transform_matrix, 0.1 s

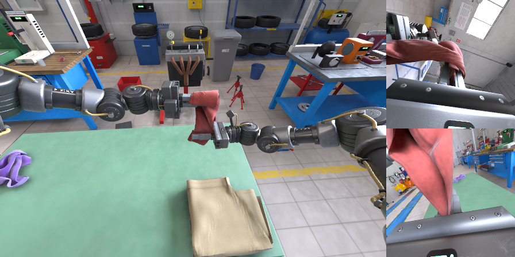R 518 -6 1083, -5 100 0, 99 4 -14, 4. L 523 -29 1240, -3 -100 0, 11 0 99, 7. Base. Head 0 45. Camera 132 0 1507, 71 0 -71, 0 -100 0
right matrix: 0.137 0.990 -0.045 0.518 0.008 0.044 0.999 -0.006 0.991 -0.137 -0.002 1.083; gripper: 0.004
left matrix: 0.993 0.112 -0.034 0.523 -0.034 -0.003 -0.999 -0.029 -0.112 0.994 0.001 1.240; gripper: 0.007
base: 0.000 0.000 0.000
head: 0.000 0.785

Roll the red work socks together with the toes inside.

right matrix: 0.241 0.971 -0.002 0.510 0.004 0.001 1.000 -0.008 0.971 -0.241 -0.004 1.086; gripper: 0.000
left matrix: 0.995 0.104 -0.002 0.527 -0.002 -0.001 -1.000 -0.029 -0.104 0.995 -0.001 1.240; gripper: 0.005
